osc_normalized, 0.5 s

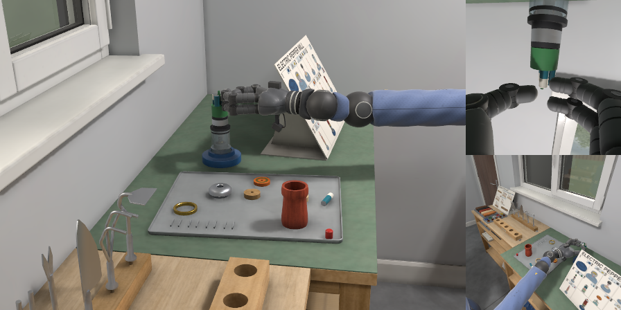R 335 -1107 193, 56 -83 -1, 83 56 -2, 13, tips 0 -19 159, 15 17 160, -15 17 160. Base. Camera 1051 274 647, -43 -82 -37, -88 48 -3

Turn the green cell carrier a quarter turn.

[0.091, 0.002, 0.195, 0.161, 0.220, 0.101, 0.38, 0.000, -0.091, 0.006, 0.000, 0.092, 0.000, 0.000, 0.090, 0.000, 0.000, 0.000, 0.000]
